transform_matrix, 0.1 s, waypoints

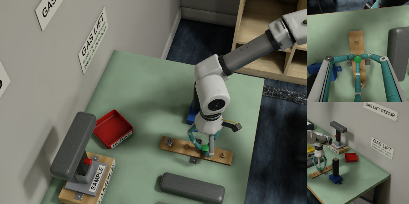R 468 1 30, 0 0 -100, -15 99 0, 18, tips 0 -16 199, 13 7 200, -14 8 200. Camera -22 435 1160, 53 -27 -80, -50 -87 -3
matrix: -0.988 -0.152 0.001 0.468 -0.152 0.988 -0.002 0.001 0.000 -0.002 -1.000 0.030; gripper: 0.018; thumb: 0.000 -0.016 0.199; index: 0.013 0.007 0.200; middle: -0.014 0.008 0.200

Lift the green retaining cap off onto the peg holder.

matrix: -0.988 -0.152 0.000 0.468 -0.152 0.988 -0.003 0.001 0.001 -0.003 -1.000 0.029; gripper: 0.020; index: 0.014 0.008 0.200; middle: -0.015 0.009 0.200
